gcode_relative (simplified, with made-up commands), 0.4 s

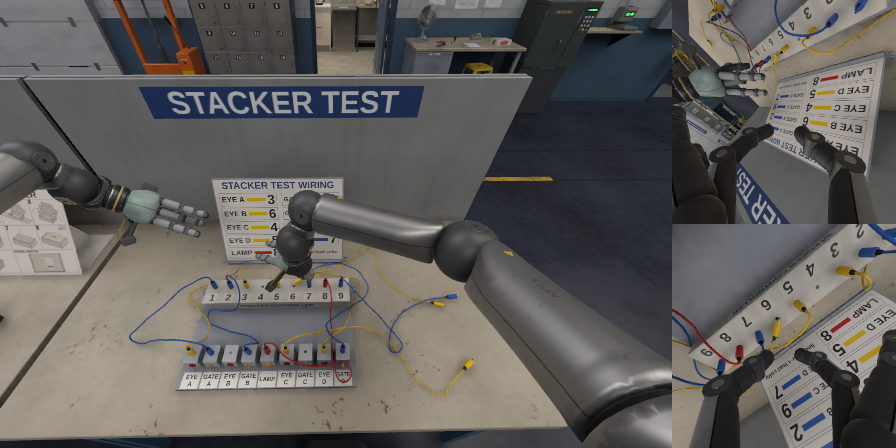R 565 121 170, 34 15 -93, 44 85 30, 23, tips 0 -21 145, 23 103 129, 0 20 146, -23 103 129. L 615 365 314, 22 -72 -65, 61 62 -49, 23, tips 0 21 145, 23 -102 129, 0 -19 147, -23 -99 133. Base. Head 0 45. Camera 138 4 789, 70 0 -71, 0 -100 0

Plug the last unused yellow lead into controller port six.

T1 G91 G1 X19.7 Y-5.1 Z-4.8 A5.3 B8.6 C-12.3 S23.1
T2 G91 G1 X0.0 Y0.0 Z0.0 A0.0 B0.0 C0.0 S22.9
